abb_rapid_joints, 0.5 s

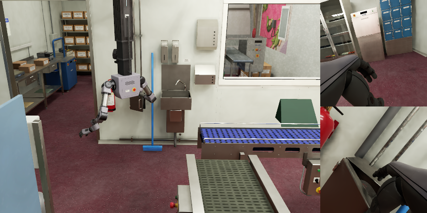R joints 0 35 98 -8 -47 49, 544 -533 911, 39 -22 -90, 78 -44 45, 96, tips 15 -13 123, 26 106 124, 5 106 125, -11 40 66, -27 38 59. L joints -33 25 97 131 42 -53, 280 450 642, 52 8 -85, -33 -90 -28, 46, tips 15 -16 124, 23 -77 125, 5 -77 126, -14 -78 121, -35 -78 109. Torso joints 443. Base. Camera -2803 1688 2116, 74 -58 -33, -62 -79 0
T_ROB_R: MoveAbsJ [0.2,35.1,98.2,-7.8,-46.9,49.3], vmax, fine, tool0;
T_ROB_R: g_MoveTo 96.0;
T_ROB_R: Set_thumb [15.4,-13.1,122.5];
T_ROB_R: Set_index [26.0,105.8,124.3];
T_ROB_R: Set_middle [5.0,106.3,125.3];
T_ROB_R: Set_ring [-11.3,39.9,65.8];
T_ROB_R: Set_little [-27.1,37.8,59.1];
T_ROB_L: MoveAbsJ [-32.9,25.0,97.2,130.6,42.0,-52.7], vmax, fine, tool0;
T_ROB_L: g_MoveTo 46.0;
T_ROB_L: Set_thumb [14.7,-16.4,124.3];
T_ROB_L: Set_index [23.2,-77.4,125.4];
T_ROB_L: Set_middle [5.0,-77.5,125.5];
T_ROB_L: Set_ring [-13.5,-77.8,121.4];
T_ROB_L: Set_little [-34.5,-77.8,109.4];
Set_torso [442.9];
Set_base [0.0,0.0,0.0];

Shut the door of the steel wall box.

T_ROB_R: MoveAbsJ [8.3,37.5,84.9,-2.1,-40.3,44.3], vmax, fine, tool0;
T_ROB_R: Set_thumb [13.4,-13.1,122.6];
T_ROB_R: Set_index [25.7,106.0,124.3];
T_ROB_R: Set_middle [5.0,106.3,125.7];
T_ROB_R: Set_ring [-11.5,40.6,65.6];
T_ROB_R: Set_little [-27.2,37.9,59.0];
T_ROB_L: MoveAbsJ [-32.9,24.9,97.2,130.6,42.1,-52.7], vmax, fine, tool0;
T_ROB_L: g_MoveTo 46.2;
T_ROB_L: Set_thumb [14.6,-16.7,124.2];
T_ROB_L: Set_index [23.4,-77.7,125.2];
T_ROB_L: Set_middle [5.0,-76.9,125.4];
T_ROB_L: Set_ring [-13.8,-77.7,121.3];
T_ROB_L: Set_little [-34.5,-78.0,109.4];
